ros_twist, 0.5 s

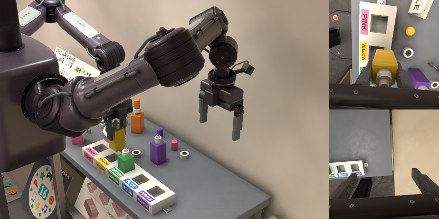R 464 -320 309, 0 0 -100, 0 -100 0, 110. L 406 93 121, 1 0 -100, 100 3 1, 41. Base. Camera -328 -1072 920, 56 69 -46, 78 -63 0

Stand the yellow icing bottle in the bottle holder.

right_twist: {linear: {x: 0.001, y: 0.000, z: -0.001}, angular: {x: 0.00, y: 0.00, z: 0.00}}
right_gripper: {position: 0.110}
left_twist: {linear: {x: -0.033, y: -0.003, z: -0.025}, angular: {x: -0.01, y: -0.01, z: -0.06}}
left_gripper: {position: 0.036}
cmd_vel: {linear: {x: 0.000, y: 0.000}, angular: {z: 0.000}}
